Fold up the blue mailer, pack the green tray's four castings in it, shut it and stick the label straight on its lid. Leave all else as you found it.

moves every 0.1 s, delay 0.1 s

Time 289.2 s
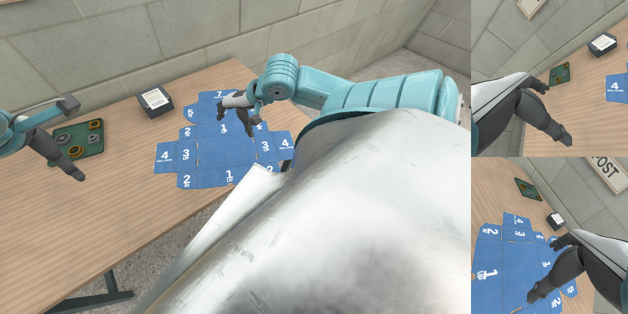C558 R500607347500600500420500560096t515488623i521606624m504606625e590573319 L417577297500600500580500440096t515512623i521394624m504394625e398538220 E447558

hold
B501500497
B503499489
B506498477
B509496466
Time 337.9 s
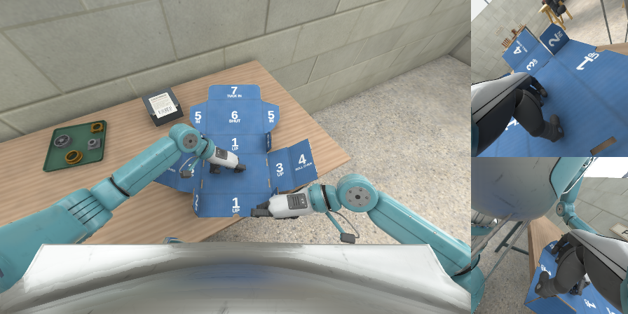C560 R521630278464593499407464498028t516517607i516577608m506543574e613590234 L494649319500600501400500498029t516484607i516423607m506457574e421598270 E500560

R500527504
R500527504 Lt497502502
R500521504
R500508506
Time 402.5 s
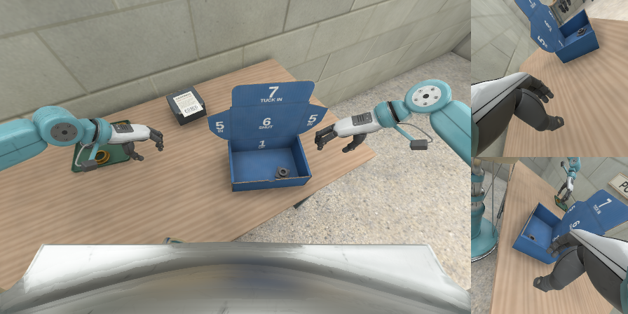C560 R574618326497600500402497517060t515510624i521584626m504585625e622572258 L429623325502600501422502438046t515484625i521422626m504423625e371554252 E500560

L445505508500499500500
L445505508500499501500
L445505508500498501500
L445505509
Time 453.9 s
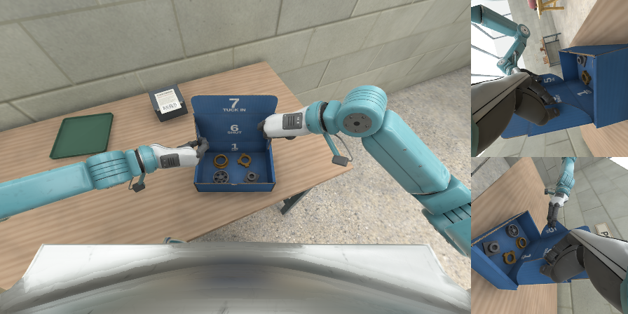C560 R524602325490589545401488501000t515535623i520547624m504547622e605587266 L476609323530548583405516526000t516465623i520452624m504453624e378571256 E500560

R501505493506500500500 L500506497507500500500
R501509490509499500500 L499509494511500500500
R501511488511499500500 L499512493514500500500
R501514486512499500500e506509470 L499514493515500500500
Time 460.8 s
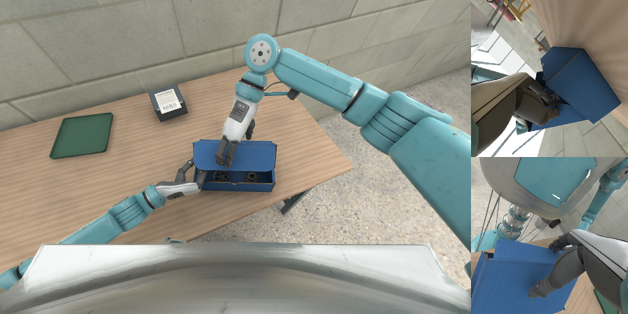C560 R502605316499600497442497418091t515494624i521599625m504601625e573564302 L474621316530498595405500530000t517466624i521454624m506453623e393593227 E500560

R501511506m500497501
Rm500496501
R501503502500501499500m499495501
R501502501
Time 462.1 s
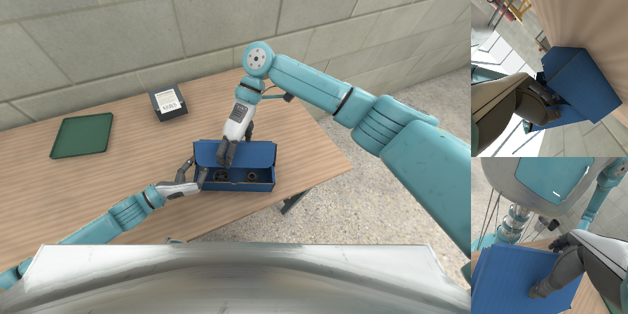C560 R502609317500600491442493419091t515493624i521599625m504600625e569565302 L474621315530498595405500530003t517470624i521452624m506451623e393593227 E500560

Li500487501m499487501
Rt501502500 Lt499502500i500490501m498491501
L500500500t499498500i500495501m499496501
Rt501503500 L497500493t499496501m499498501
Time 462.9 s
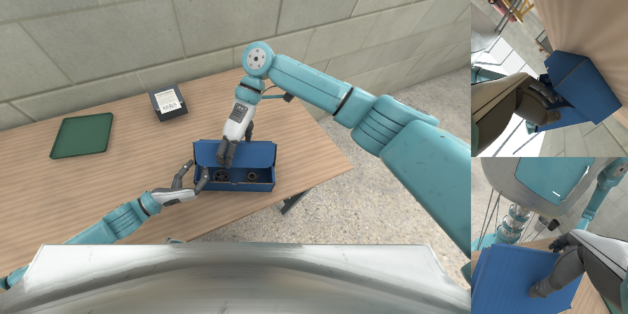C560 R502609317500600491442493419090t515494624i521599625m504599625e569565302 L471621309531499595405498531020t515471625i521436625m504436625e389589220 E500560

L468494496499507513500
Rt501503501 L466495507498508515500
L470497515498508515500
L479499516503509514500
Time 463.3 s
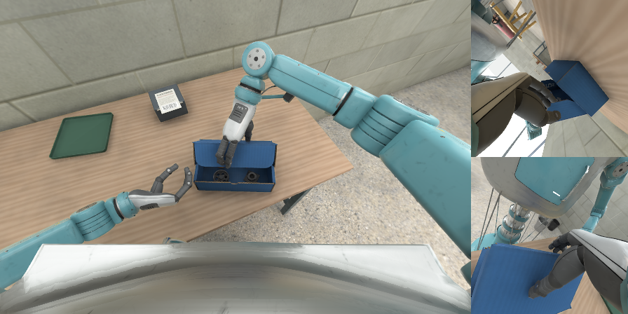C560 R502609317500600491442493419090t515494624i521599625m504599625e569565302 L461619307538506592409485538020t515471624i521436625m504436625e378576226 E500560

L488501513509511512500
L495503512512512510500
L498503513512513510500
L499504516512513510500
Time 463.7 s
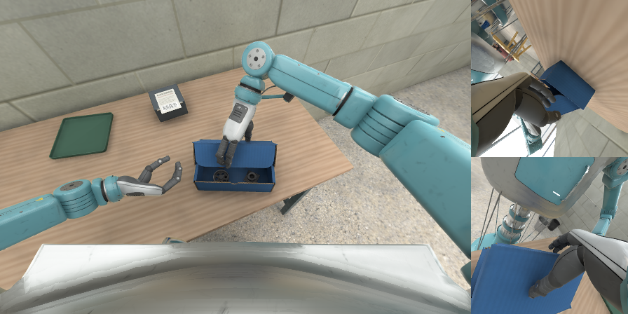C560 R502609318500600492442493419090t515494625i521599625m504599625e569565302 L455619313552504585422462550020t515471624i521436625m504436625e373569238 E500560

L500505518512513510500
L501505519512512510500
L501504520512512510500
L501505520512513510500
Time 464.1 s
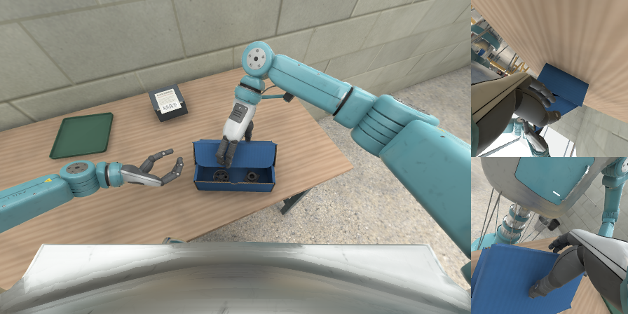C560 R502609317500600492442493419090t515494625i521599625m504599625e569565302 L455621320567498574439442554020t515471624i521436625m504436625e376571246 E500560

L502505520511513510500
Rt502502500 L502504521511512510500
Rm499495501 L502504521512512510500
L501504520512512510500
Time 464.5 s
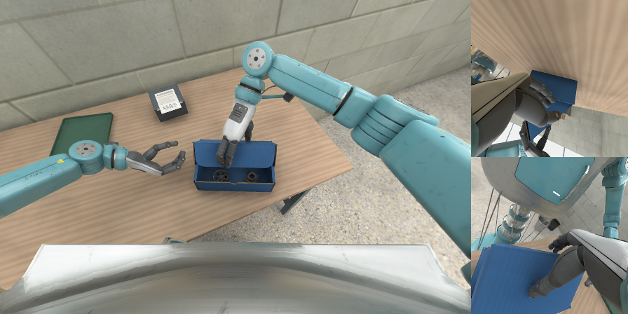C560 R502609317500600492442493419090t515494624i521599625m504599625e569565302 L456623329580497560459425552020t515471624i521436625m504436625e380574255 E500560

L501504520512512510500
Rm500495500 L502504520512512510500
L502504520511512509500
L502504521511512509500
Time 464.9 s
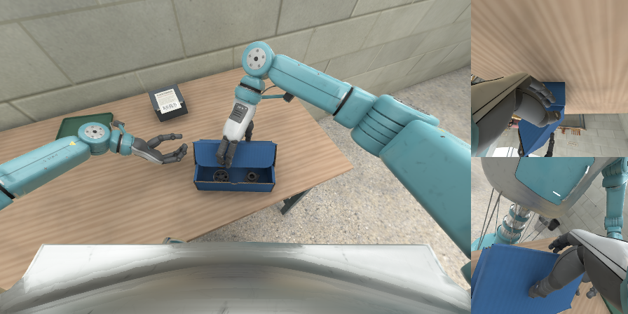C560 R502609318500600492442493419090t515494624i521599625m504599626e569565302 L457625335589500546477414545020t515471624i521436625m504436625e384575262 E500560

L502504521512512510500
L503503520512512510500
L503503520512512510500
L503503519512512510500
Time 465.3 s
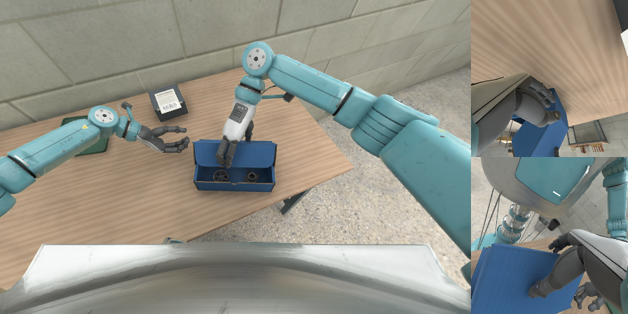C560 R502609318500600492442493419090t515494624i521599625m504599625e569565302 L458626344596507527499405530020t515471624i521436625m504436625e392575274 E500560

Rm500496500 L503503518512512510500
L503502516512512510500
L505502514511512510500
L511503514509510508500
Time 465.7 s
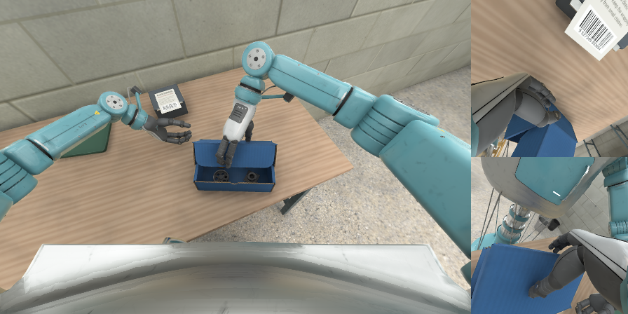C560 R502609318500600492442493419090t515494624i521599625m504599625e569565302 L460628351598518511517402511020t515471624i521436625m504436625e398574281 E500560

Rt501502501 L519506515507507506500
L527507511504503503500
L532507505
L530506500
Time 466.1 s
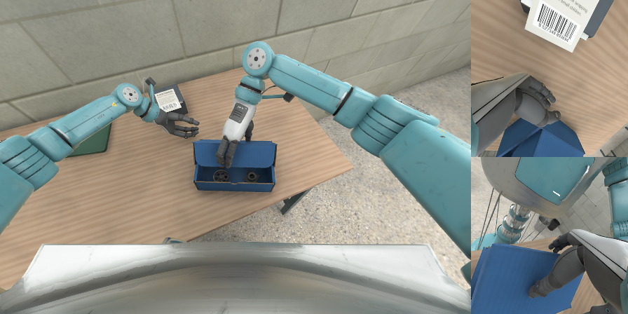C560 R502609318500600492442493419090t515495625i521599625m504600625e569565302 L467630355597524504524403501020t515471624i521436625m504436625e404574286 E500560

L526505499
Rm501495501 L516503499500500500500
Rt502501500
L500500500
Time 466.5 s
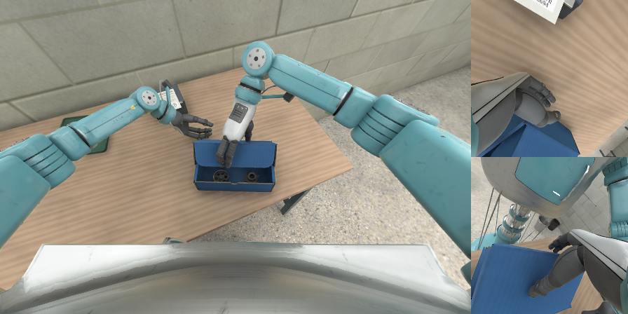C560 R502609318500600492442493419090t515495625i521599625m504600625e569565302 L477632355597524505524403501020t515471624i521436625m504436625e409576288 E500560

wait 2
Rt501501500m499495500
hold
L499500501
hold
L500500500
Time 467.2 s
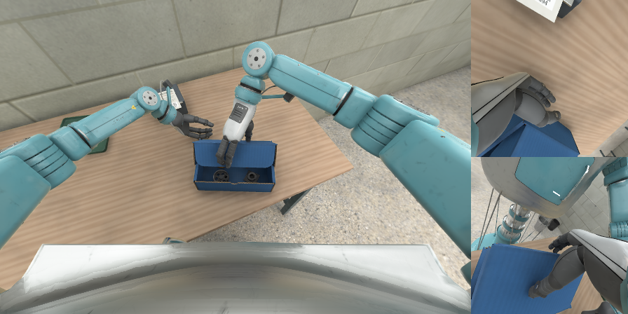C560 R502609318500600492442493419090t515494624i521599625m504599625e569565302 L477632355597524505524403501020t515471624i521436625m504436625e409576288 E500560

hold
Rm500496501
L500500497
L500500488
L499501481
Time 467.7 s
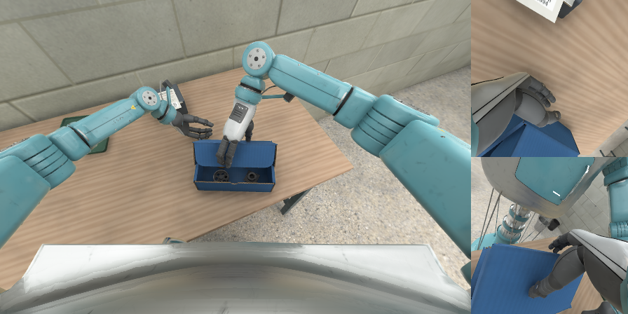C560 R502609318500600491442493419090t515494624i521599625m504599626e569565302 L477632354597524505524403501020t515471624i521436625m504436625e407576287 E500560

L499501480
R501503501501500500500m500496500 L500500484
R501508501502501500500
R501513500504502499500 L500500498
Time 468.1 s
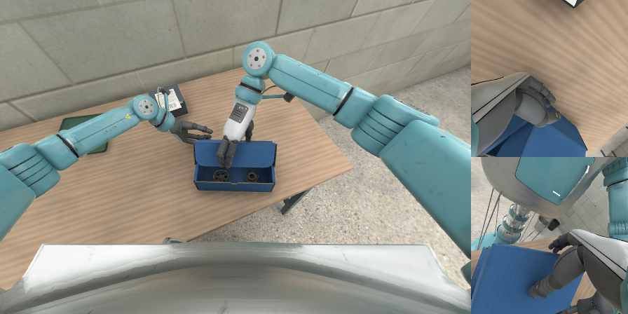C560 R503609318500600492442493419090t515495624i521599625m504599625e570566302 L477632347597524505524403501020t515471624i521436625m504436625e402576283 E500560

R501513499506502499500t501501501
R501512497509501500500e512501497
R501513494511500500500
R501513493512500500500m499496500
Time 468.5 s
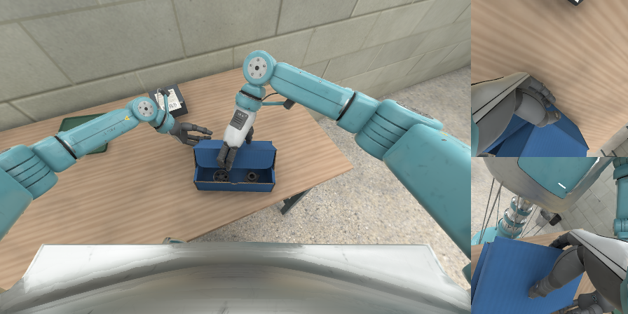C560 R503613317500600500441500419091t515494625i521599625m505599625e573567301 L477633347597524505524403501020t515471624i521436625m504436625e402576283 E500560

R500513493511501500500
R500512494510501500500
R500511495509500500500
R500510496508500500500
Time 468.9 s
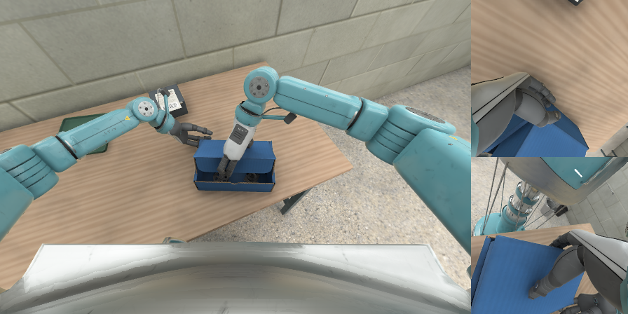C560 R503618315500598519441515421091t515493624i521599625m504599625e578569299 L477633347597524505524403501020t515471624i521436625m504436625e402577283 E500560

R500509496506501500500
R501508497505501500500t502503500m499497501
Rt502504500
R500503500
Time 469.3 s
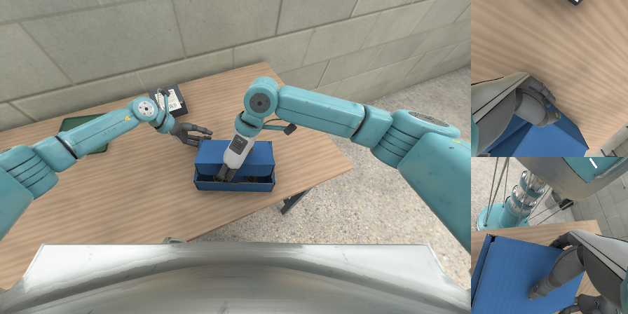C560 R503621314501596528441523423091t514493624i521599625m504599625e580570298 L477633347597524505524403501020t515471624i521436625m504436625e402576283 E500560

Rt503504501
hold
R499502499498500500500t504501501i500503500m500500501
R498503497496500500500m500501501
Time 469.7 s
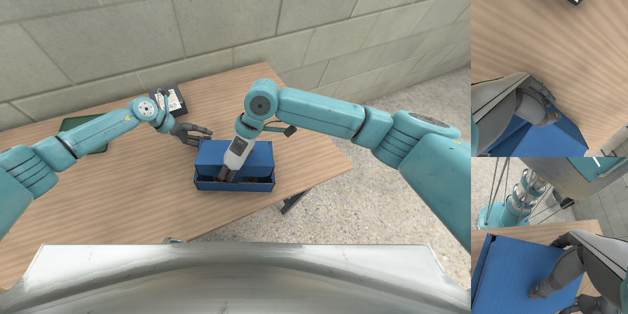C560 R503621314501596528441523423091t514493624i521599625m504599625e580570298 L477633347597524505524403501020t515471624i521436625m504436625e402576283 E500560

R498504496493500501500t504501501m500502500
R498505496491501501500i500501500
R499505497491501501500m499500500 Le498497502
R499504498t504506502 Le496489507
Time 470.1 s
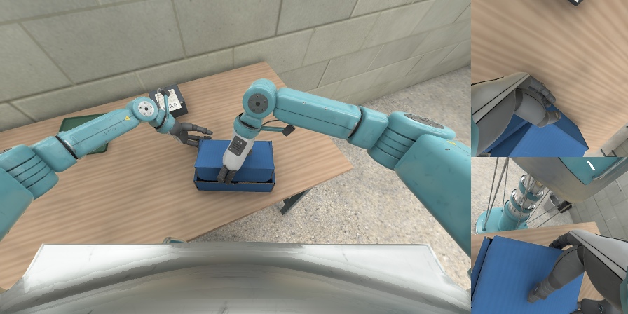C560 R502622312501598519441516421096t514488623i521603625m505604625e578571298 L477633347597524505524403501020t515471624i521436625m504436625e402576283 E500560

Rm499498500 Le495482510
Rt504507502 Le496479511
Rm499497500 Le498479511
Rt504508502 Le499479512
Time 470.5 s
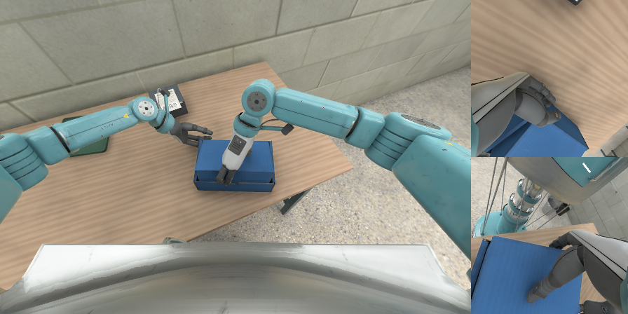C560 R502622312501599517441514420096t515489623i521603625m504604625e577571298 L477632347597524505524403501020t515471624i521436625m504436625e400568287 E500560

Le501480512
R500502499t504509502 Le502481511
Le504481511
Rm499496500 Le505482511
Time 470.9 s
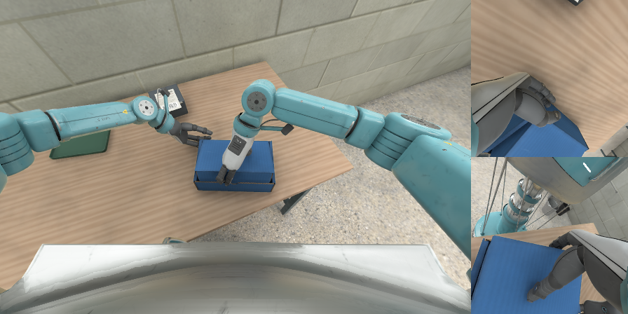C560 R502622312501599517441514420096t515489623i521603625m504604625e577571297 L477632347597524505524403501020t515471624i521436625m504436625e401562291 E500560

Rt504507501 Le506482511
Rm499495500 Le507483510
L501500500e508484509
Rt504506501 Le508485509
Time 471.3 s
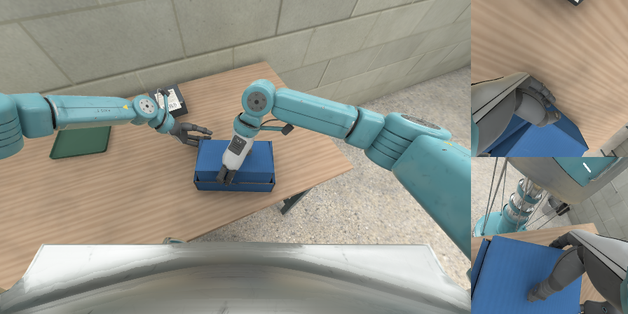C560 R502623312501599517441514420096t515490623i521603625m504604625e577571297 L477633347597524505524403501020t515471624i521436625m504436625e404553296 E500560

Le509486509
R499503498496501501500m499494501 L497499504
R499505497492501501500t503505501 L493497514
R499508496490501501500m499494501 L489497517500497500500
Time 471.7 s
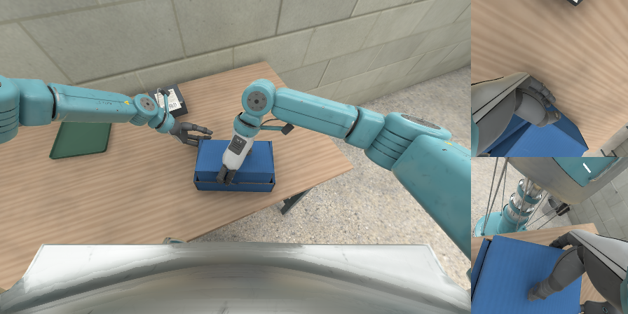C560 R502623312501599515441513420096t515491623i521603625m504604625e577571297 L476632347597524505524403501020t515471624i521436625m504436625e406549298 E500560

R499510497490501501500 L488497513501491499500
R499510497492500501500m499495500 L488498506502486499500
R499509498494500501500t504505501 L489499501502483498500
R499508498495501501500m499496500 L490499499502481498500
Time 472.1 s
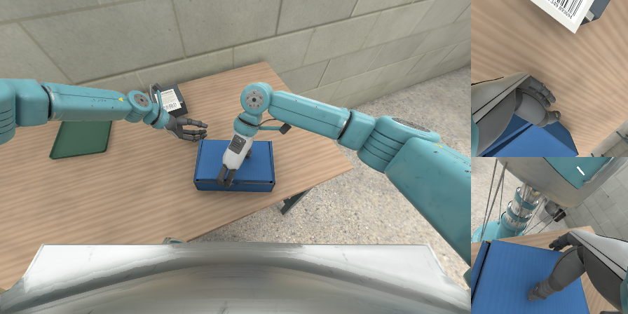C560 R502626311501600504441504419096t515490623i521603625m504602626e574573297 L472631353596523516523403502020t515471624i521436625m504436625e404549297 E500560

L490499499502481498500
L490498499503481498500
Rm499498501 L489499499502481498500
Rm499499501 L489498499502482498500
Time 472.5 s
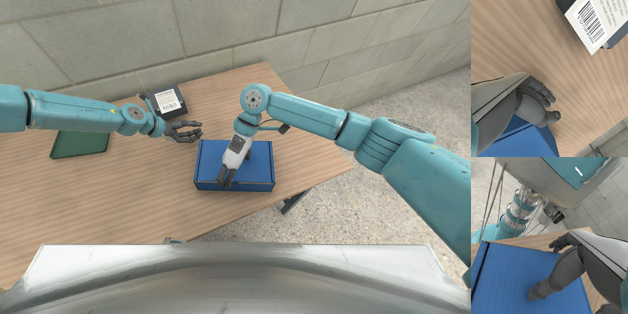C560 R502626311501600501441501419096t516490623i521603625m504601625e573573297 L467630354589519542519402505020t515471624i521436625m504436625e398546294 E500560

L490498499502482498500
Rt502505501m499499500 L490499499502481498500e496500497
Rm500499500 L489499500502481498500e495502496
Rm499500500 L489499500503481499500e496506496
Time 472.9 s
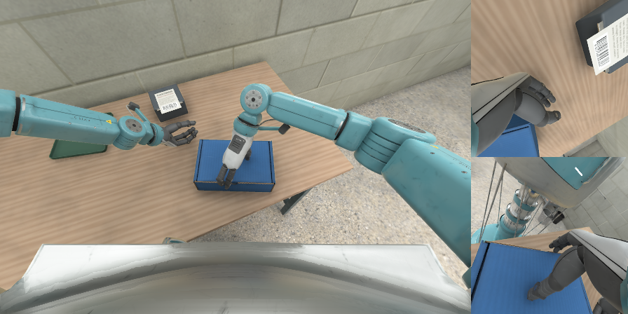C560 R502626311501600501441501419096t516491623i521603625m504601625e573573297 L462629354574515565514401506020t515471624i521436625m504436625e396544293 E500560

R500505499m500500501 L490499500503482499500e497509496
Rm500500501 L491499500502482498500e496509495
Rm500500501 L491499500502481498500e496513494
L490499500502481498500e497517493
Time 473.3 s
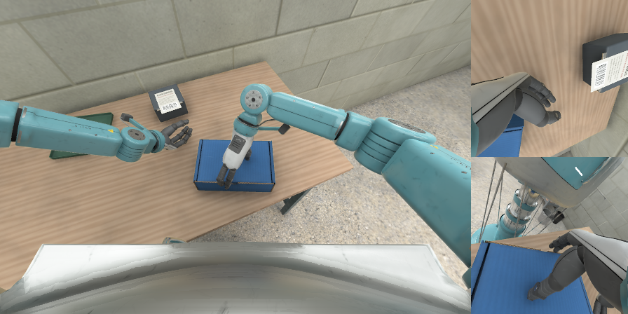C560 R502627311501600501441501419096t516491623i521603625m504602625e573573297 L457629355554511583511401506020t515471624i521436625m504436625e394547291 E500560

Rm499500500 L490499500502481498500e498517494
L490499501503481498500e502514497
L491499501503482498500
L492499501503482498500
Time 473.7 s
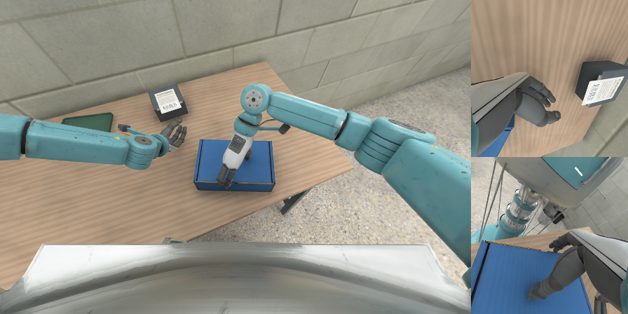C560 R502627311501600501441501419096t516491623i521603625m504603625e573573297 L451628355526506596506400505020t515471624i521436625m504436625e394555289 E500560

L493500501502481498500
R500504498499500501500t501504500 L494499502502481498500
L495500502502481498500
L494500504502483498500
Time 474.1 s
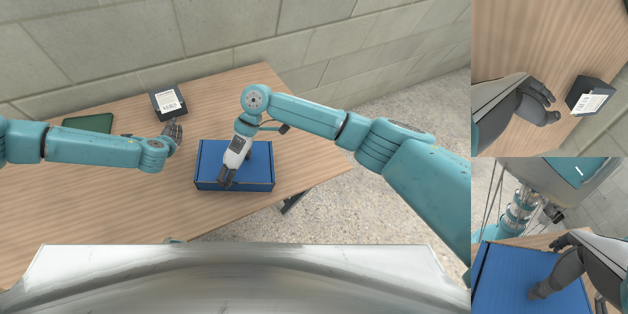C560 R502627311500600501441501419096t515491623i521603625m504603625e574574297 L447627356500502600502400502020t515471624i521436625m504436625e399560290 E500560

Rt502505501 L490501507502486499500
L489503511502490499500
L491506514
L495506513
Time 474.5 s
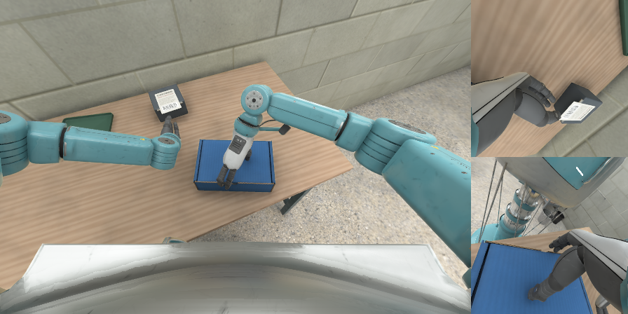C560 R502627310500600501441501419096t515491623i521603625m504603625e574574297 L443628359482500598500400500020t515471624i521436625m504436625e401562291 E500560

L498504508
L500502504
Rm500499501
hold
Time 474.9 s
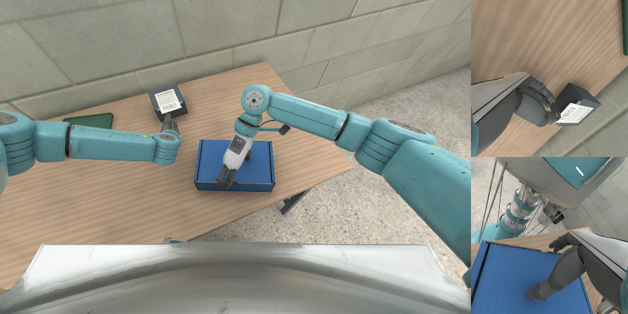C560 R502627310500600501441501419096t515491623i521603625m504603625e574574297 L442630362481499598500400499020t515471624i521436625m504436625e403563292 E500560

hold
hold
hold
Rm500498500
hold
hold
hold
Rt501505501
hold
hold
Rm500498500
hold
hold
Rm499497500
hold
hold
hold
Rm500498501
hold
hold
hold
hold
Rt502505501
hold
hold
hold
Rm500497500
hold
hold
Rm499497501
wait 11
Rm500498500
hold
hold
hold
hold
Rt501505501
hold
hold
hold
hold
hold
hold
hold
hold
hold
R500505500 L499500508
